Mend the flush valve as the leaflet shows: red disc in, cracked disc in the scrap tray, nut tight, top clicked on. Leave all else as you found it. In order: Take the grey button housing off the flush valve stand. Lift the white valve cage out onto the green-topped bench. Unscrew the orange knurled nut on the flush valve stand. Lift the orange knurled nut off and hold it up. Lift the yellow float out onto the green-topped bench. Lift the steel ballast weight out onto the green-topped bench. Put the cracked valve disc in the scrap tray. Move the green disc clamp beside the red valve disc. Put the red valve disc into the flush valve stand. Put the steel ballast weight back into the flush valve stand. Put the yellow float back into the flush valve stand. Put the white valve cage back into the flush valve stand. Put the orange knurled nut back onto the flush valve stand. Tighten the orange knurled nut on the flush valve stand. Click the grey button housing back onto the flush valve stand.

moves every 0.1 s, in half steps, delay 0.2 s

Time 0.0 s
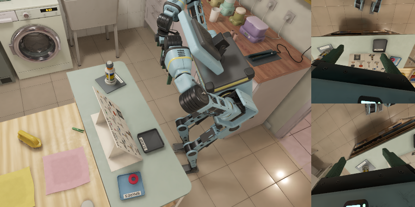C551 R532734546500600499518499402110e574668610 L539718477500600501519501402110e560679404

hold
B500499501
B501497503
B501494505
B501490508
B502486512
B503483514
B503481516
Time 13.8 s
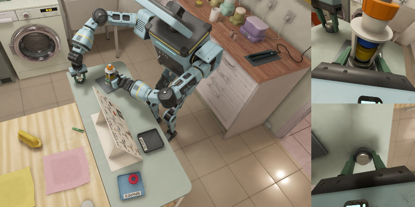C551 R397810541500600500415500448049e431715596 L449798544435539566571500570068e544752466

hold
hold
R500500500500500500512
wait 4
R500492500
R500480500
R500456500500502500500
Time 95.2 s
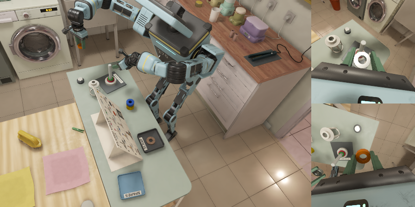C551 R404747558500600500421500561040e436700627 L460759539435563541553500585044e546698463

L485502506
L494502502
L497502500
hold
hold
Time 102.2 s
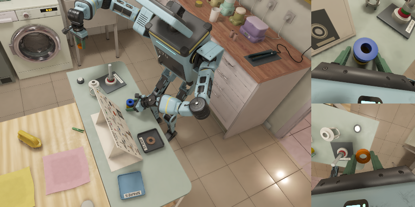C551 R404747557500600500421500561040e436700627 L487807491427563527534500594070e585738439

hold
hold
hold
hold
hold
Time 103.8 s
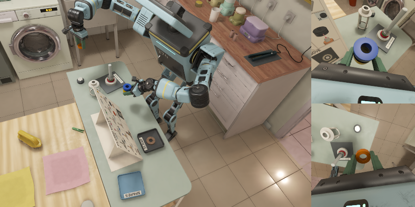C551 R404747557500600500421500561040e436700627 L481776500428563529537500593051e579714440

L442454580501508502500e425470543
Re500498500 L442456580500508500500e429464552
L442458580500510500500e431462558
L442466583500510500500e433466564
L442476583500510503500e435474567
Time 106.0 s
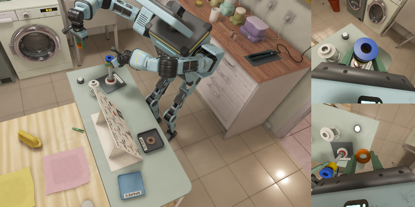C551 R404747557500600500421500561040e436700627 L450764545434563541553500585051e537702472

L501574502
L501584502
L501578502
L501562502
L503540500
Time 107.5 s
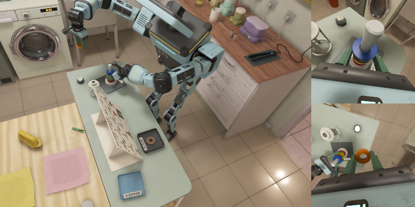C551 R404747557500600500421500561040e436700627 L450792545434563542553500585070e534727471

L502498496
L508494494
L519486489
L532476479
L541474465500498500500e538490454
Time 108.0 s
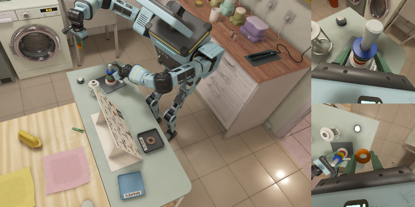C551 R404747557500600500421500561040e436700627 L452790544434563542553500585070e536726468

L545476450502494503500
L531492435504490509500
L506516424505484514500
L479532421507480517500
L459538428510480520500
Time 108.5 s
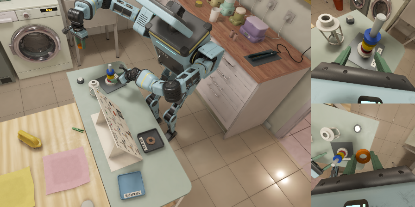C551 R404747557500600500421500561040e436700627 L460786531429558538548501588070e547727457

L447538438509480518522
L438536449507480517500
L444528464506482515500
L463520480503488510500
L480510490502494506500
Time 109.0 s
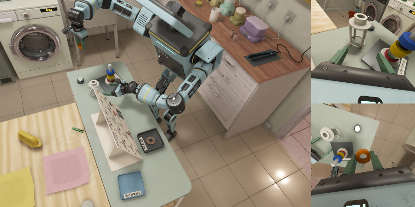C551 R404747557500600500421500561040e436700627 L446797512413542526529500596092e556755457

L490502497
L496500498
hold
hold
hold
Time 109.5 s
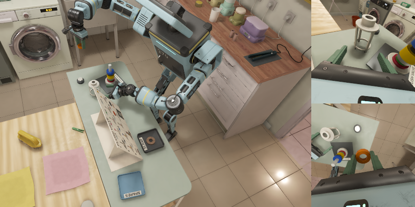C551 R404747557500600500421500561040e436700627 L443798510411539524526500596092e556758459

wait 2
L488506504
L473512507
L457518512
L443524514
L442524513
L451518511
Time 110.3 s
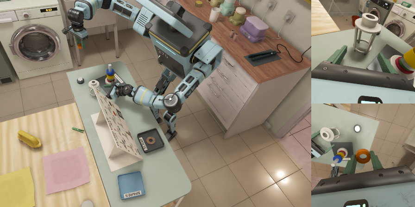C551 R404747557500600500421500561040e436700627 L437800512411539524526500596092e552759463

L466512508
L481508504
L491504502
hold
L500500500498500501500
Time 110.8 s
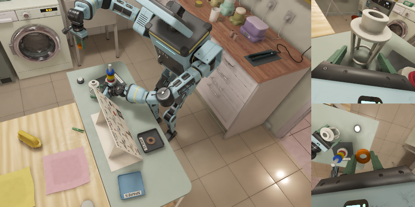C551 R404747557500600500421500561040e436700627 L426805515411539524526500596092e542759473

L500498500498500501470
hold
hold
hold
hold
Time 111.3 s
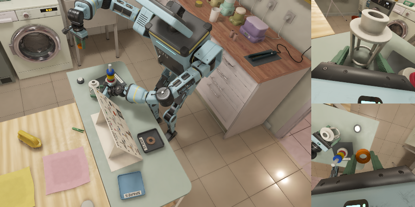C551 R404747557500600500421500561040e436700627 L425805515411539524526500596067e542760474

hold
L502502499500500500493
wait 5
L500490500
L500474500
L497444500
L498422501e495446474
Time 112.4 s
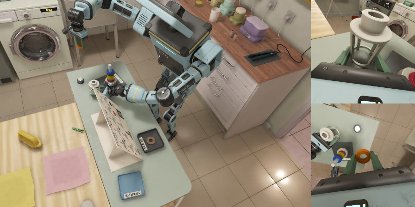C551 R404747557500600500421500561040e436700627 L426802514411539524526500597067e542758472

L500406500
L501400502
L507398510500506500500
L517402520502512499500
L530410537502518499500
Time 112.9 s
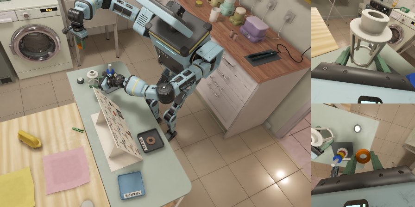C551 R404747557500600500421500561040e436700627 L426780515411539525527500596067e541743466

L544424557500522500500
L555442568500522500500
L562458574500524500500
L564478577500524500500e508488491
L561496577500522500500e505508494
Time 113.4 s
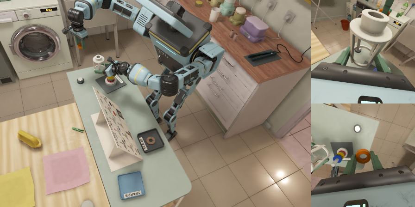C551 R404747557500600500421500561040e436700627 L440758531418539542546500589067e543718461

L546506556502516499500e500510500
L527504533502510499500e500504500
L513506518e498504501
L506504508e498504501
hold
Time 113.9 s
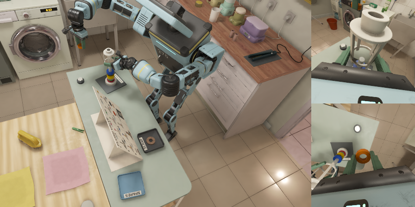C551 R404747557500600500421500561040e436700627 L450759544425540553557500582067e543720460

hold
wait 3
L500516500
L498534501
L498558501
L497574500
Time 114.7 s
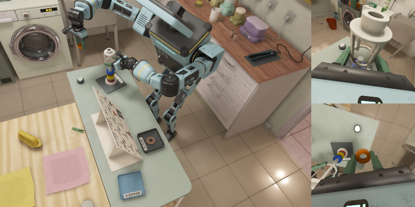C551 R404747557500600500421500561040e436700627 L451761545425540553557500582067e543724460

L498576501
L501568502
L501560502
R503500500 L500554500
R512506496500492500500 L500548500
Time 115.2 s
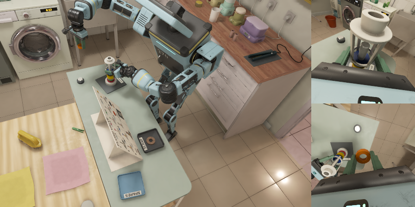C551 R404747557500600500421500561040e436700627 L450780545425539553557500582067e544741462

R528512491500484500500 L501544502
R554522482502474499500 L502546503500502500500
R575530477500466500500 L501546502
R588536475500462500500 L501534502
R593536474499462498500 L501520502498500501500
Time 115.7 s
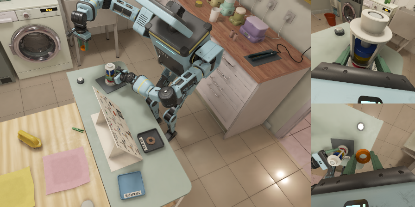C551 R413750554500600500412500548040e436700627 L450793545425539553557499582067e545751465

R591536472500462497500 L501512502
R591532472500464497500e493504478 L501508502
R591528472500464500500e493502468 L501504502
R585524474500464500500e493500468
R561516482499474498500e497498472
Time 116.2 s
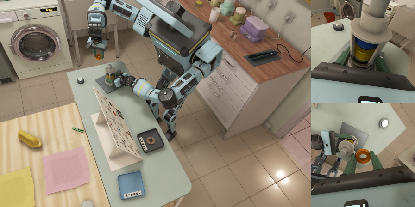C551 R438760547500600500401500514040e434701622 L450798544424539553557500582067e546754466

R536506488499486498500
R516502495
R508500497
hold
hold
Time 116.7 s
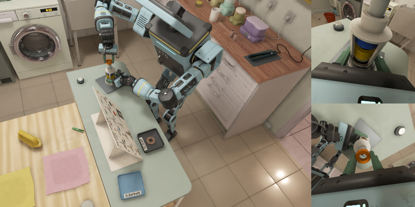C551 R450763543500600500400500498040e434700617 L450798544424539553557500582067e546754466

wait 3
R501506502
R501510502
R501514502500498500500
R502518503
R501522502
